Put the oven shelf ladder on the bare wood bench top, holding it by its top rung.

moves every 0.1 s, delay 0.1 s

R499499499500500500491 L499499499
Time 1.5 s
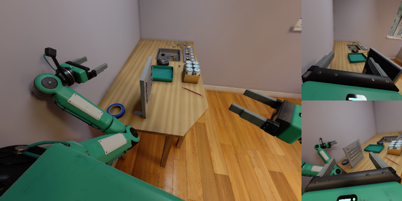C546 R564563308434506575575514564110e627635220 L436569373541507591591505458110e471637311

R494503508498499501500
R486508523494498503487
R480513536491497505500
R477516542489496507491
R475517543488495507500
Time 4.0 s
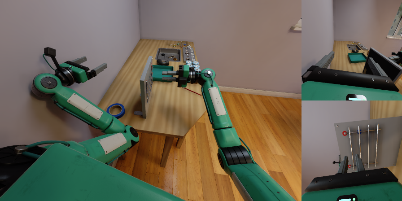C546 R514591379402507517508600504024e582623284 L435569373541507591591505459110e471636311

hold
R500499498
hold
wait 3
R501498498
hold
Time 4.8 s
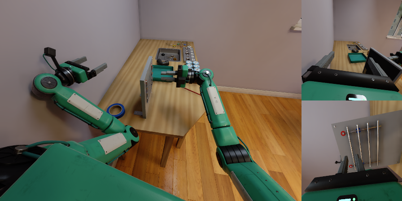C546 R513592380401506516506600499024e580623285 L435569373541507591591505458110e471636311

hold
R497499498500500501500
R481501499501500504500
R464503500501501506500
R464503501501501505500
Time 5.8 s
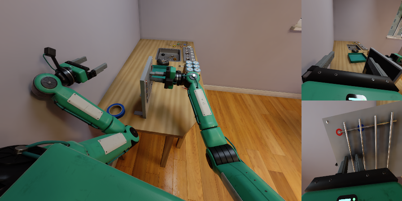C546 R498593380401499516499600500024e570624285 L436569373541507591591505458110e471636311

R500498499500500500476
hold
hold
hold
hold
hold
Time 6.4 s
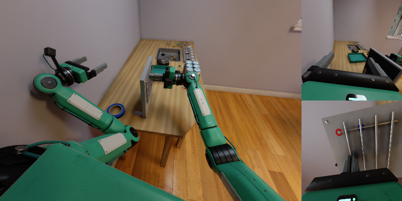C546 R497592381401499516499600500004e570624285 L435569373541507591591505458110e471636311

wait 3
R501498498
hold
hold
R502498498
R505498498
R508498497
R510498496
R514498496
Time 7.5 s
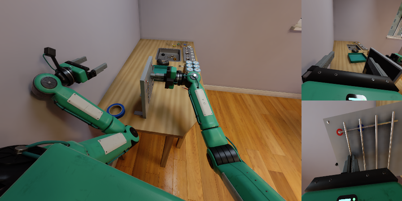C546 R500592380401499516499600500004e571624285 L436569373541507591591505458110e471636311

R518499495500499499500e506500499
R525501494499499496500
R534505493498500491500
R543513492498500487500
R548521491498500485500
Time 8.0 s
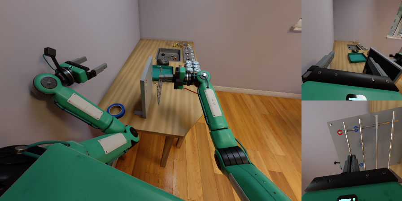C546 R513595378402509516509600498004e579625283 L436569373541507591591505458110e471636311

R546529491498500485500
R541536491497500484500
R530536493497499485500
R520533495498499486500e512496497
R510519497499500492500
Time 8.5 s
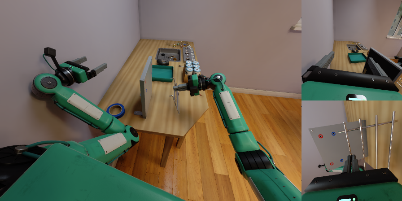C546 R533612375408536515536593494004e596622279 L435569373541507591591505458110e470636311

R503506498
hold
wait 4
R499499499
hold
hold
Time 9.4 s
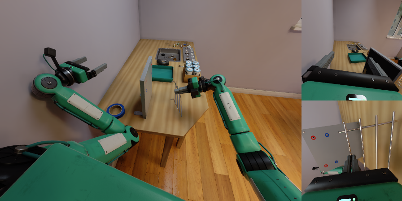C546 R534616374410540515540591493004e597623278 L435569373541507591591505458110e471636311

hold
R491510500499500495500
R482521502498500489500
R475522504498500485500
R472520504498500483500
R472522503497500482500
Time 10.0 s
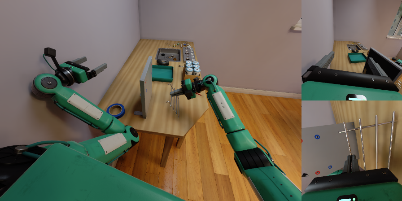C546 R528623376416552514552585491004e595621281 L435569373541507591591505458110e471637311

R475525503497500482500
R480529502497500483500
R484530501498500485500
R487529501498500488500e481498507
R492525500499500492500e484500505
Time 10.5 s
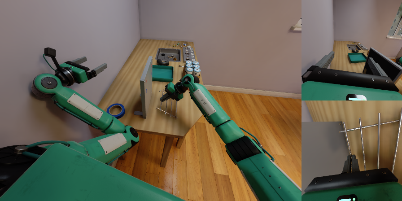C546 R515638378436577510576564488004e587615288 L435569373541507591591505459110e471637311

R495519499499500495500e490501502
R498513499
hold
R500501499
hold
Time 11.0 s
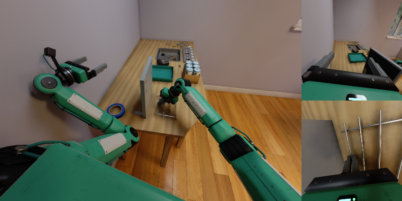C546 R512647378444582509581557487004e583615289 L435569373541507591591505458110e471636311

hold
hold
R500500498500500500512
hold
hold
R501499499
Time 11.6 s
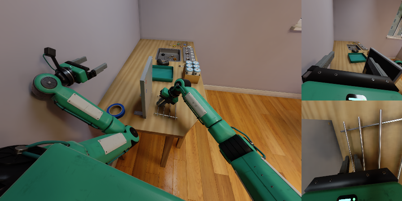C546 R512648378444582509581557487016e583616289 L435569373541507591591505458110e471636311

R502497499
R507488498
R513477497501500500524
R520465496
R524458495500500500540
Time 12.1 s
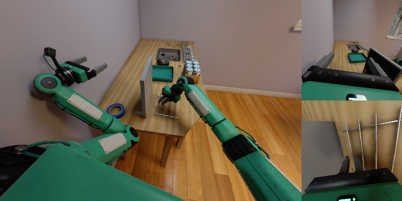C546 R516641378444582510581557487016e585614289 L435569373541507591591505458110e471636311

R526452495499500500540
R525452495499500500540
R520459495500500500540
R515470496500500501526
R509483498e502495502
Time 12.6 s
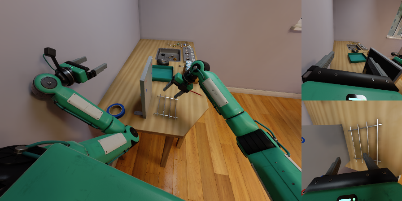C546 R528619376444582510581557487081e596606290 L435569373541507591591505458110e471636311

R503493498
hold
hold
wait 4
R501500499
hold
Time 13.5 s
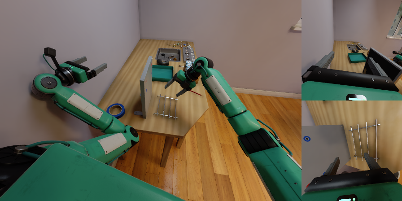C546 R529616375443582509581558487080e597605291 L435569373541507591591505458110e471636311

hold
hold
hold
hold
hold
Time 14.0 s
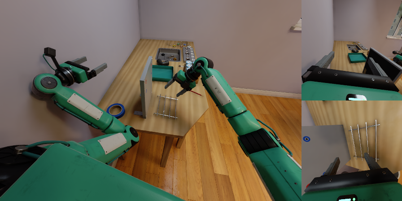C546 R529616375443582509581558487080e597605291 L435569373541507591591505458110e471636311

hold
hold
hold
hold
hold
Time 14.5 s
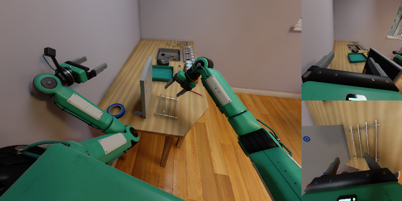C546 R529617375443582509581558487080e597605291 L435569373541507591591505458110e471636311

done
